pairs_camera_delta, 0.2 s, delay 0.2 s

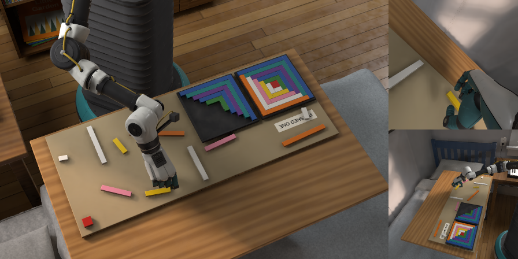R -88 150 1664, -5 50 86, 55 73 -40, 21, tips 17 22 107, 17 72 107, 6 43 74, -10 40 66, -22 39 60. Base. Camera 1563, 4 -51 -86

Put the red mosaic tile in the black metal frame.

position x=-36 y=+65 z=-32 rotation rx=-0.3 ry=-0.9 rz=-2.0 grip=+1 thumb thumb_x=+0 thumb_y=+0 thumb_z=+0 index index_x=+0 index_y=+0 index_z=+0 middle middle_x=+0 middle_y=+0 middle_z=-1 ring ring_x=+0 ring_y=+0 ring_z=+0 little little_x=+1 little_y=+0 little_z=-1 | base forward=+0 left=+0 turn_left=+0.0
